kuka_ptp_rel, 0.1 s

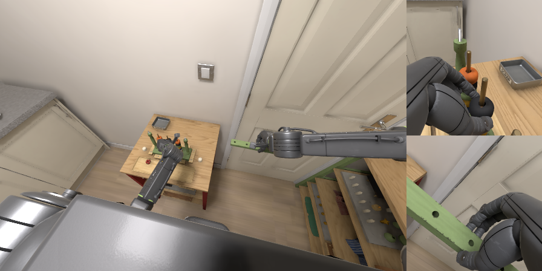R joints 103 46 -128 129 37 -65 103, 459 -154 1097, 0 0 -100, 100 -2 0, 23, tips 13 21 105, 20 57 105, 5 57 105, -8 36 47, -18 35 43. L joints -4 8 -10 99 -42 -67 125, 497 298 942, 68 1 -73, 0 -100 -1, 15, tips 14 -20 105, 13 -57 106, 5 -37 53, -8 -36 47, -18 -35 43. Torso joints 920. Base. Head 12 54. Camera 125 15 1581, 57 12 -81, 21 -98 0

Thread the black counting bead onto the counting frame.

R: PTP_REL {A1 -0.02, A2 0.03, A3 -0.02, A4 0.02, A5 -0.05, A6 0.00, A7 0.02}
R: GRIP(8.4)
L: PTP_REL {A1 0.05, A2 0.31, A3 -0.32, A4 -0.01, A5 0.14, A6 -0.21, A7 0.30}
L: GRIP(0.2)
